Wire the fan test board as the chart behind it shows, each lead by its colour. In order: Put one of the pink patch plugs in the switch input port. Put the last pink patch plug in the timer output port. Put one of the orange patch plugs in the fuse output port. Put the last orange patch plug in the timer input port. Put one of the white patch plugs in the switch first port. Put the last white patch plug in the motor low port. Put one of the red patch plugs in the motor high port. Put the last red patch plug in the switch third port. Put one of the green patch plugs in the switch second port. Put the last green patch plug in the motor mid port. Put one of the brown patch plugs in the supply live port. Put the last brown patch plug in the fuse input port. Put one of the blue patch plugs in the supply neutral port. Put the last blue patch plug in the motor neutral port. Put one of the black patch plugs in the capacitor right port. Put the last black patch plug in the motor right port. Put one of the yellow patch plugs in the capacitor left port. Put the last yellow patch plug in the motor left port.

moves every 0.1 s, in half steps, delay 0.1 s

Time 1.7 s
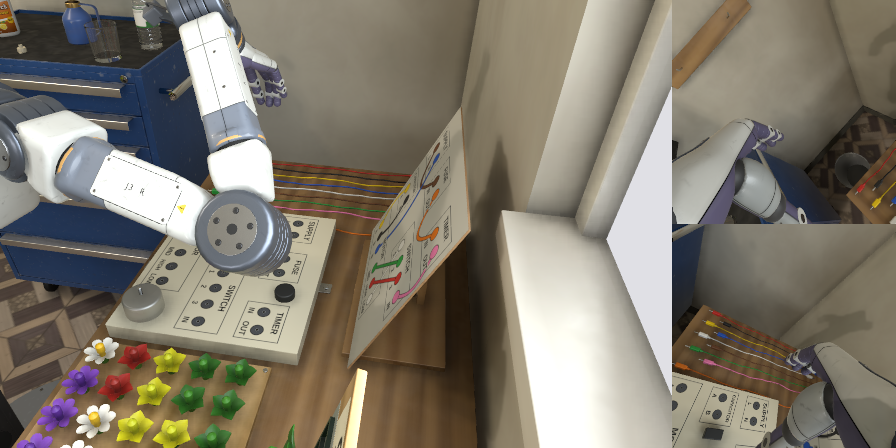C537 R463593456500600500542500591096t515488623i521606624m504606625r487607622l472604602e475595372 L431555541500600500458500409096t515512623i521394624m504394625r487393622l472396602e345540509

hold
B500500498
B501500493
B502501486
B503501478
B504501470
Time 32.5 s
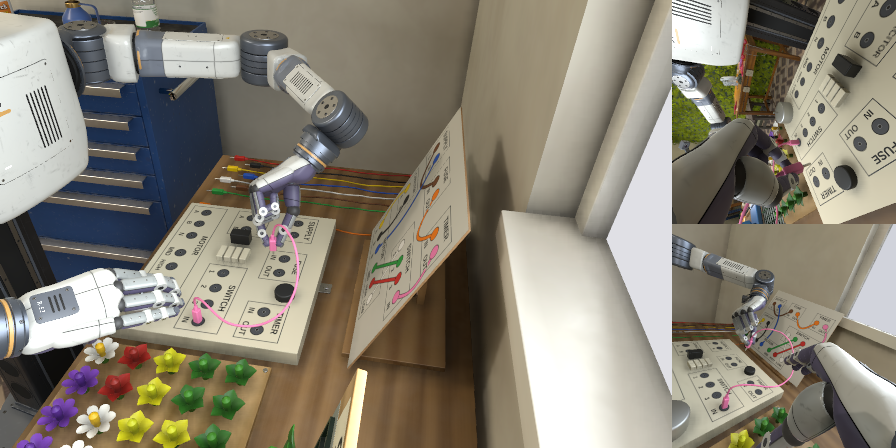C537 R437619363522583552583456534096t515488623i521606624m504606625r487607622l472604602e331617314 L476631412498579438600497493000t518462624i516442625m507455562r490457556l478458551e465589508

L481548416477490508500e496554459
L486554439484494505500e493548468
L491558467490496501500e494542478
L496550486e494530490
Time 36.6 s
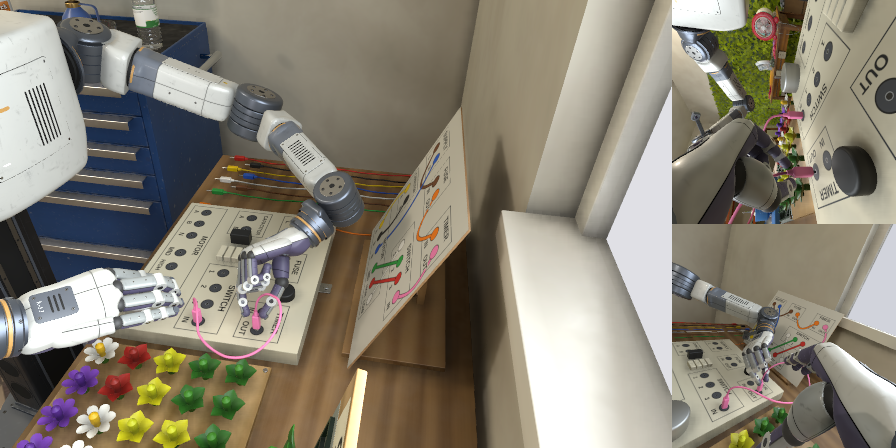C537 R437619363523583552583456534096t515488623i521606624m504606625r487607622l472604602e331617314 L471648392488568428598518500001t514465624i516441625m507457569r490459561l479460556e461610492

L500500500t501493498i501507498m500500501r500500501l500500501
L500504500t502486495i502513495m500500497r500500497l501499498
Lt502484494i503516493m500500497r500500497
L502506501m500500497r500500497l501499497
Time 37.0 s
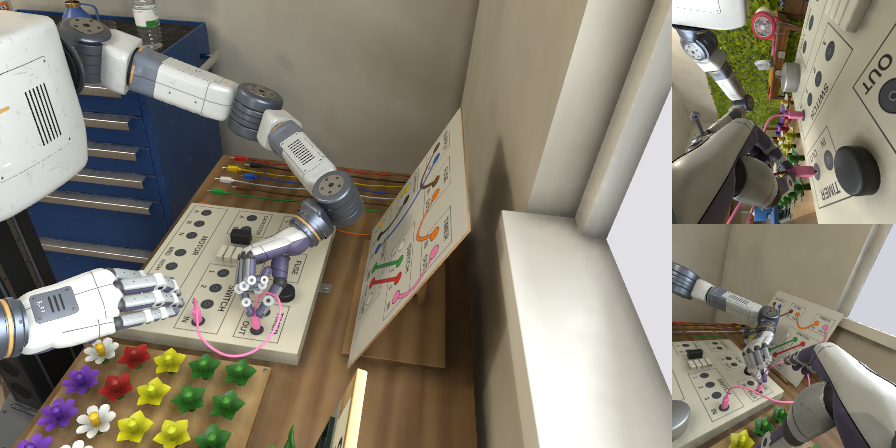C537 R437619363523583552583456534096t515488623i521606624m504606625r487607622l472604602e331617314 L471647392488568428598518501000t514460623i516445624m507457571r490459563l479461557e461610492

L502508501m500500497r500500497l500500498
L501510503m500500497l500500498
L503514504m500500497r500500497l500500498
L505516503m500500497l500499498
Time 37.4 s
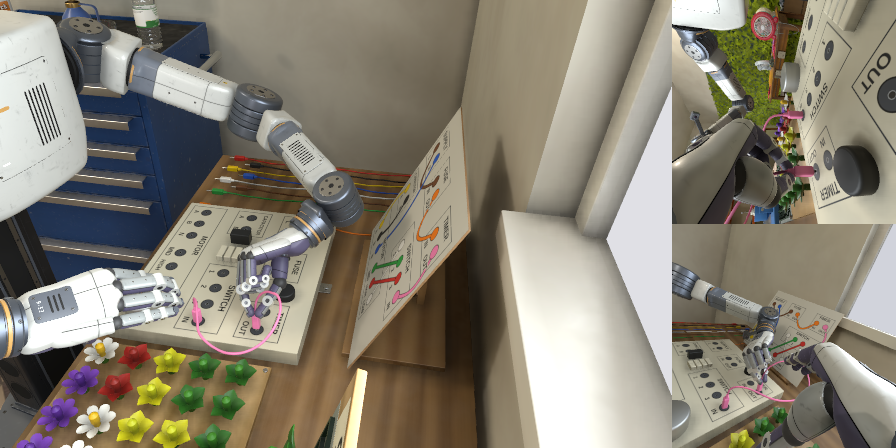C537 R437619363523583552583456534096t515488623i521606624m504606625r487607622l472604602e331617314 L471648392488568428598518501000t513460622i517446624m506457567r490459560l479460554e461610492

L505520503t504486495m500500497r500499497l500499498
L507524504
L506526506503500499500m500499498l500499498
L506528506r500499499
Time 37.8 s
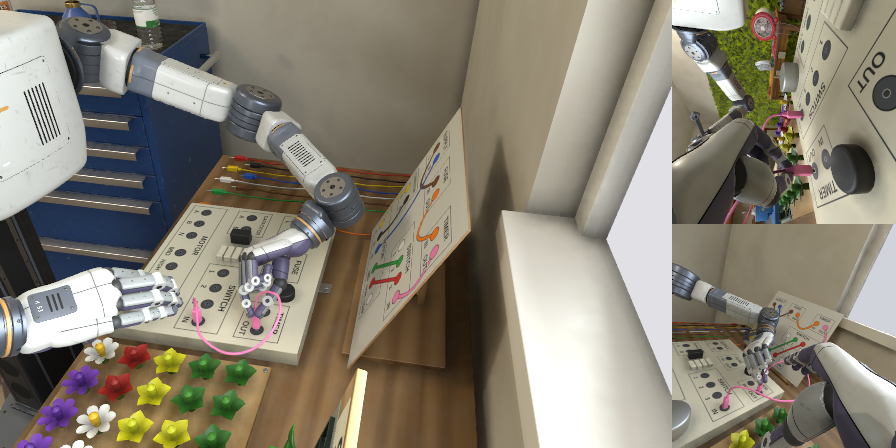C537 R437619363523583552583456534096t515488623i521606624m504606625r487607622l472604602e331617314 L472648392488567427598518500000t512458622i517444624m507457564r490459557l478459552e461610491

L507528504
L507530504
hold
L505530503
L503530502
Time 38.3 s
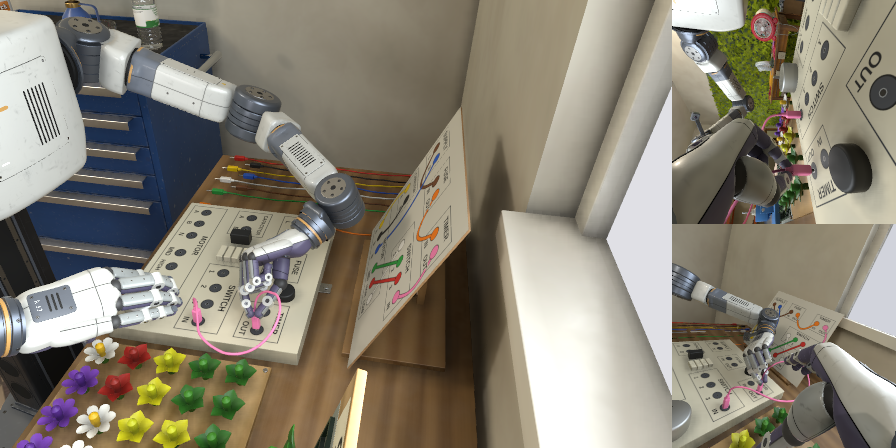C537 R437619363523583552583456534096t515488623i521606624m504606625r487607622l472604602e331617314 L472648392487567427598518500000t512457622i516443624m507456563r490458556l478458551e461611491

L503530504
hold
hold
L505530503t505487495i503519493m500499500r499499499
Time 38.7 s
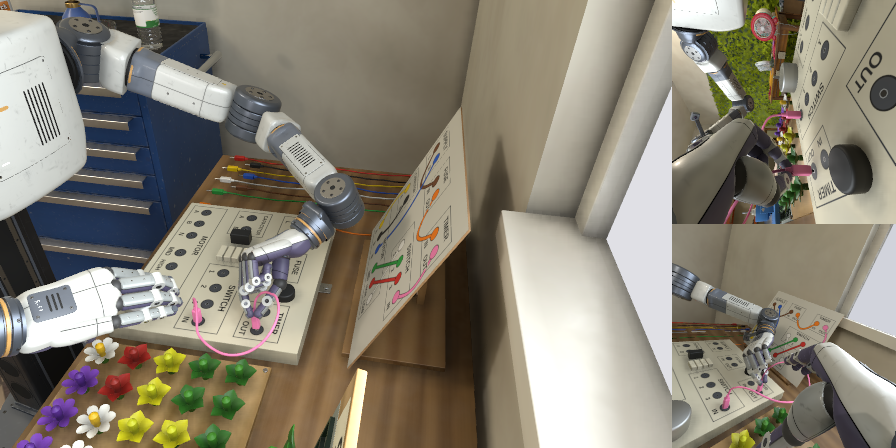C537 R437619363523583552583456534096t515488623i521606624m504606625r487607622l472604602e331617314 L471648392488567427598518500000t511457622i516444624m507456563r490458556l478458551e461611491

L506530501t506486494i504520492
hold
L507530499t506486494
hold
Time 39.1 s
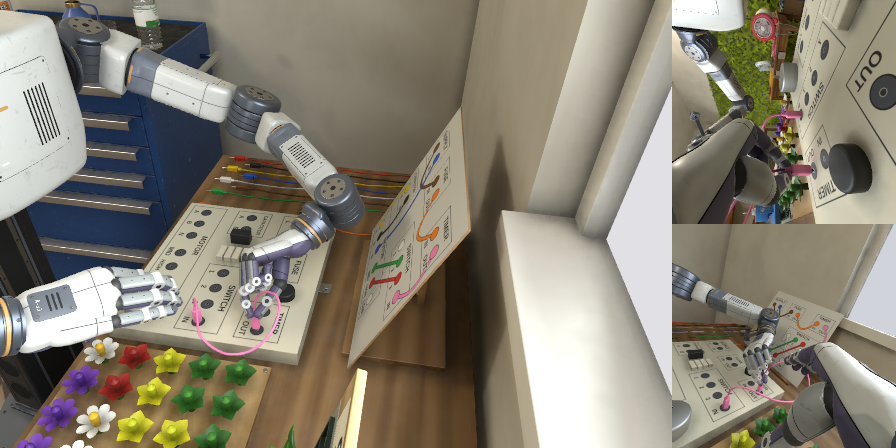C537 R437619363523583552583456534096t515488623i521606624m504606625r487607622l472604602e331617314 L472648392487567427598518500000t511456621i516443625m507455563r490457556l478458551e460611491

hold
hold
hold
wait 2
L503514502503500499500t505489495i503519492m500500501r500500501l500500501
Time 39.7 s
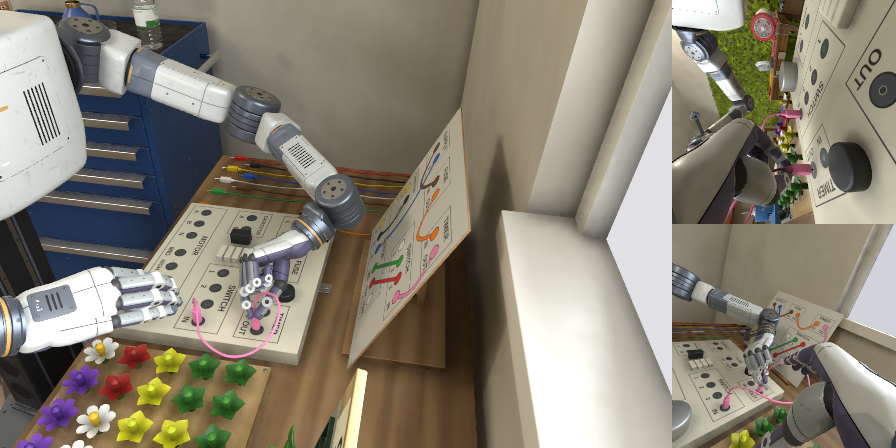C537 R437619363523583552583456534096t515488623i521606624m504606625r487607622l472604602e331617314 L472649391487567427598518500000t512456621i516443625m507455563r490457556l478458551e460611490

L501502503500500500500t504498500i501509497m500499503r500500503l500500503
L499500502t504509502i500498500m500503507r500502508l501502507
L498498503t502512503i499493501m500502510r500502505l501502504
L497496505503500499500t502512502i499493501r500501503l500501502
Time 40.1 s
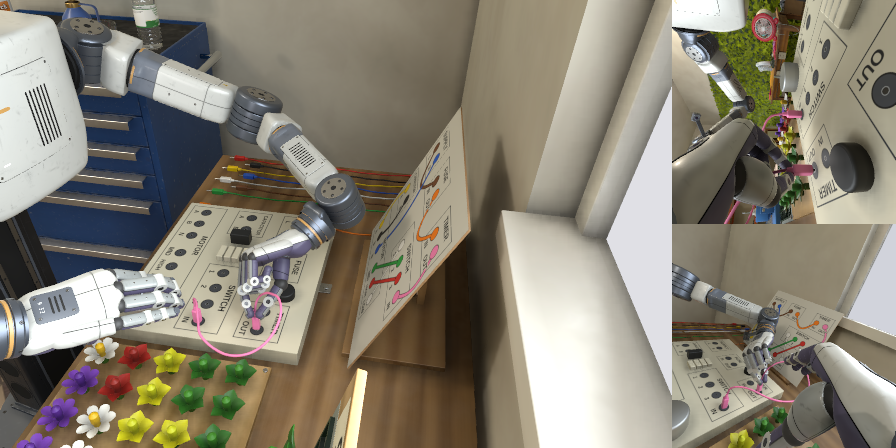C537 R437619363523583552583456534096t515488623i521606624m504606625r487607622l472604602e331617314 L472648391487567427598519500000t514461623i516443625m507457568r490459561l478460556e460611491

L497496505t501501501i500499500r500501504l500501503
L496496503t501490498i501510498m499500500r500501502l501500502e503488506
L497500501501500498500t500496500i500504500m499500501r500500503l501500503e503492504
Lt501495499i501504499m499500500r500500501l501500501
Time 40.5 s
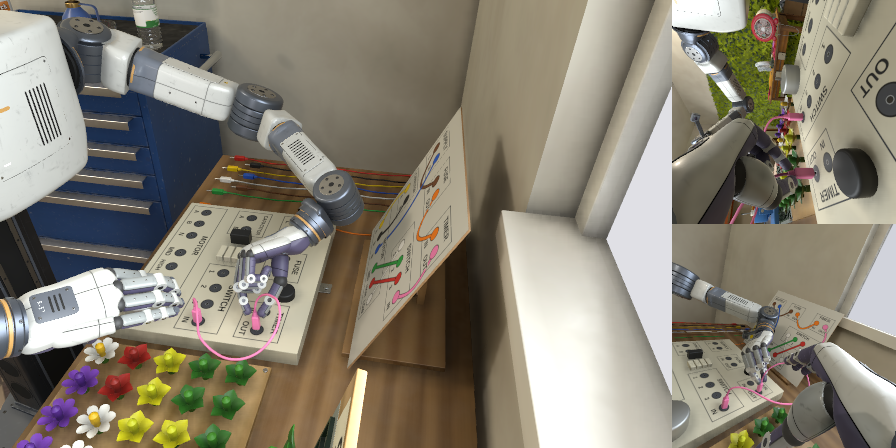C537 R437619363523583552583456534096t515488623i521606624m504606625r487607622l472604602e331616314 L471647392487568428598518500000t515463624i516444624m506457573r490460565l479461558e461610493

L499504502t501494498i501504498m500500498r500500499l500500499
L500504500t501492498i501506498m501500497r500500497l500500497
L502506501m501500497l501500497
L502506501t502492498i501506498m500500497r500500497l501499497
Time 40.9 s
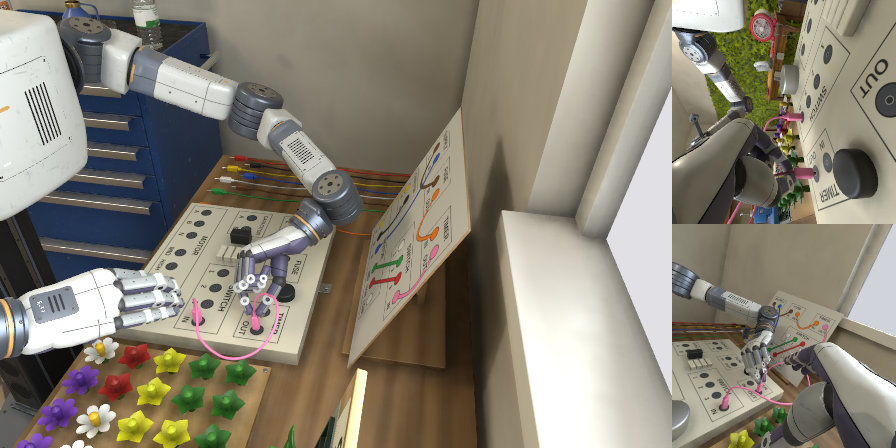C537 R437619363523583552583456534096t515488623i521606624m504606625r487607622l472604602e331616314 L471648392488568428598517500000t515461623i516444624m506457572r490460563l478461557e461610493

L502508501t502491497i501509497m500500497r500500497
L503512499t502489496i502511496m500500497l500500498
L503514499t502488496i502512496m500500497r500499497l500500498
L504518497t503488496i502513495m500500497l500499498
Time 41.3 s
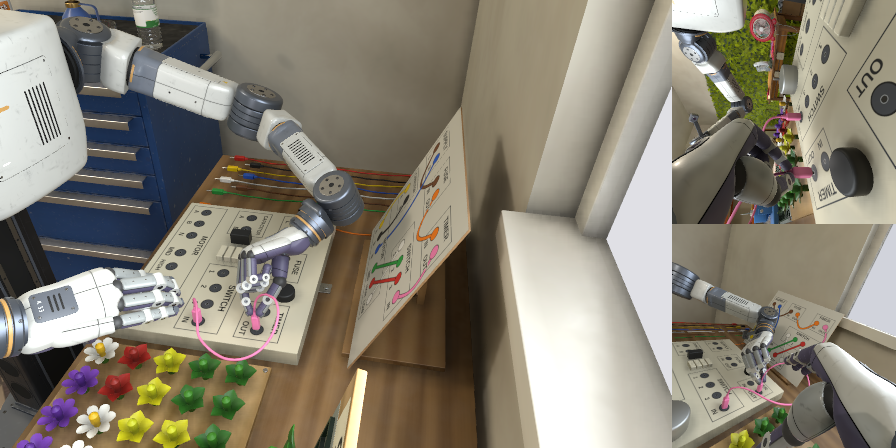C537 R437619363523583552583456534096t515488623i521606624m504606625r487607622l472604602e331616314 L471648393488568428598517500000t513460623i516444625m507456568r490460560l479460554e461610492

L504520497t504487495i502515494m500500497r500499498l500499498
L505524498t505486495i503516494r500499498
L507528499t505485494i503517493m500499498l500499499
L507528499t505487495i503516494m500499498l500499499
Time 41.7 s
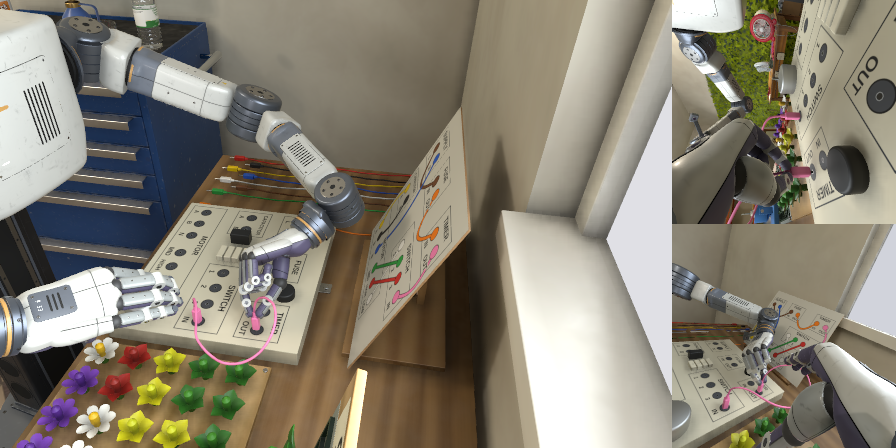C537 R437619363523583552583456534096t515488623i521606624m504606625r487607622l472604602e331616314 L472649392487568427598518499000t512458622i516443625m507456565r490458557l478459552e461610492

L506524497t505489496i503514495m500499499r500499499
Lt504494498i501510497r500499500l501500500
Lt504498500i501506498m500501502r500500502l501501502
L504524497m500501504r500501503l501501503
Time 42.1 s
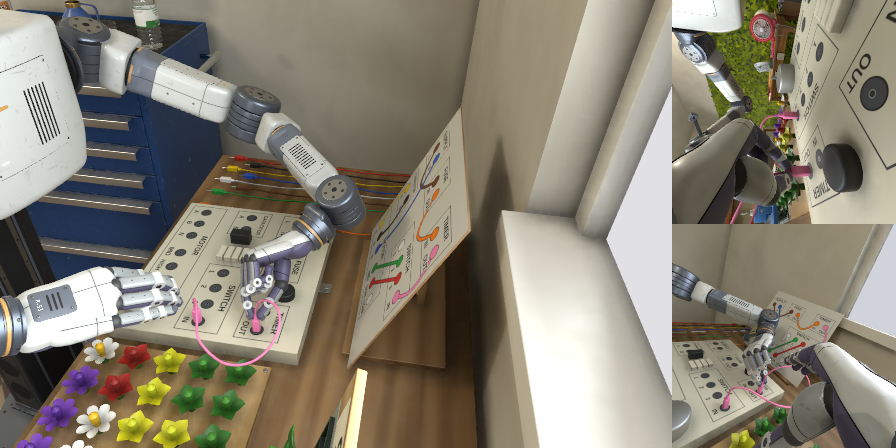C537 R437619363523583552583456534096t515488623i521606624m504606625r487607622l472604602e331616314 L472650392487568427598518499000t512458622i516442625m507455564r490458557l478458552e460611491

L501522498
hold
L501522498m500500502r500500502l500501501
hold
L501522498
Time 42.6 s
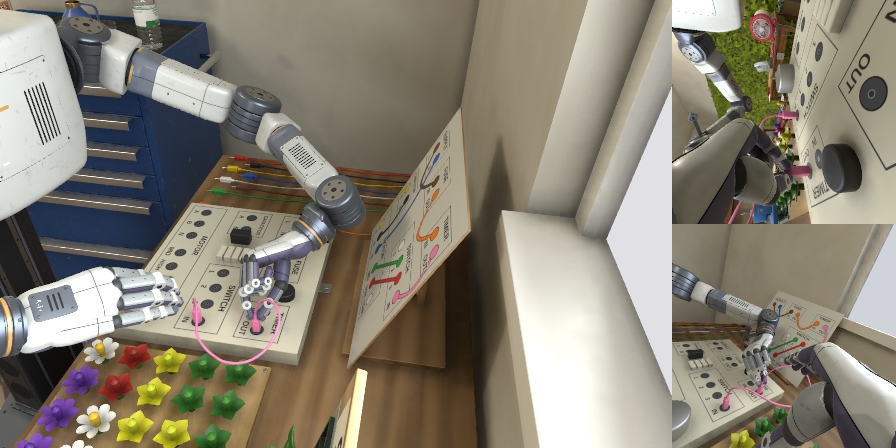C537 R437619363523583552583456534096t515488623i521606624m504606625r487607622l472604602e331616314 L472650392488568427598518500000t511459623i516442625m507456568r490459561l479460555e460611491

hold
Lt504498500i501506499m500500501l500500501
L501520498t504504501i500501500m500500502r500500502l500500502
L501514498t504510501i500496500m500501504r500502503l500501504
L501508498502500501500t504512502i499495500r500502503
L502488501502500501500t503511501i499494500m499500502r500500502l500500502
L502468508504500500500t500506500i499494500m499499502r500500502
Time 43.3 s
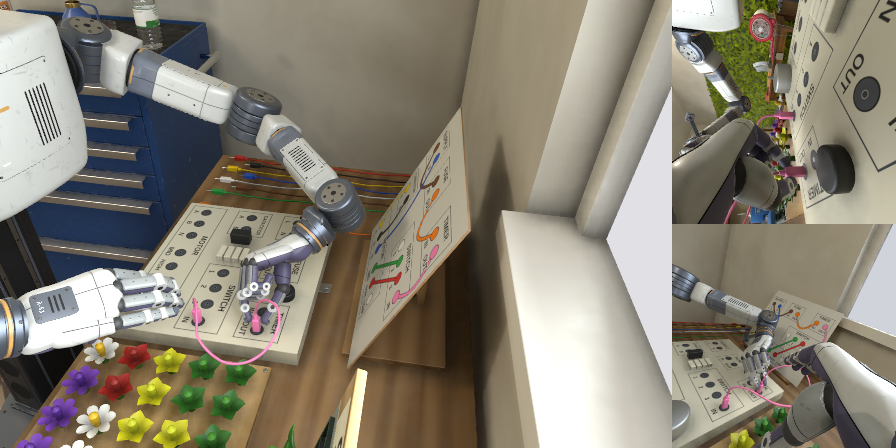C537 R437619363523583552583456534096t515488623i521606624m504606625r487607622l472604602e331616314 L472651392487568428598518500005t515467624i515438625m507457572r490460564l478461559e460612491

L502454513511500497500t500503500i500497500l501500501e512464511
L501444514521500496500m500500501e518444505
L505436516535498494500
L509432521550494493500
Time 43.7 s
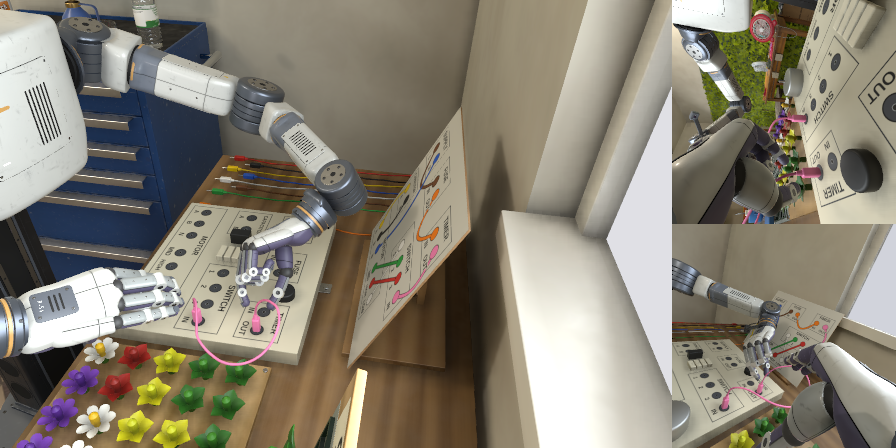C537 R437619363523583552583456534096t515488623i521606624m504606625r487607622l472604602e331616314 L472643395489574434599516501014t515473625i515433626m506456574r490460566l479461560e462605493

L519436531559482492500t500504500i500496500
L535450545563466494500e510414494
L547470563558448496500
L557486578549432495500
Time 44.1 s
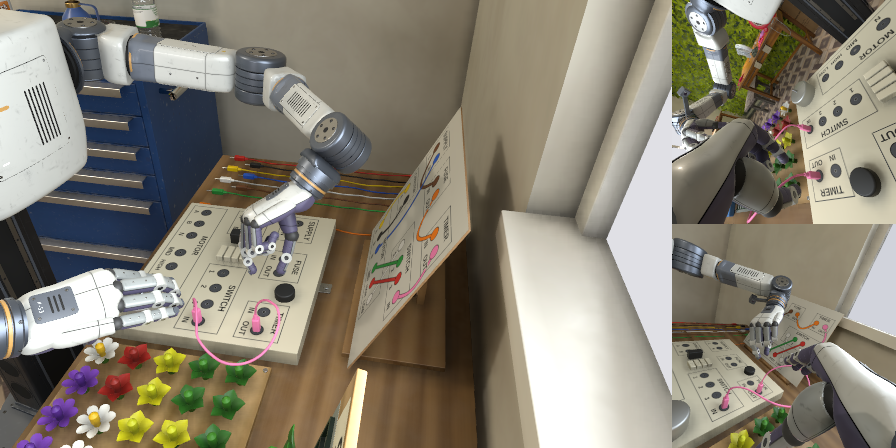C537 R437619363523583552583456534096t515488623i521606624m504606625r487607622l472604602e331616314 L477631402499594466598508518018t515476625i515430626m506456574r490460566l479461560e465588490

L558498590537422495500
L549500592527416497500e492466604
L539502590516412500500e485466613
L530500590511410501500
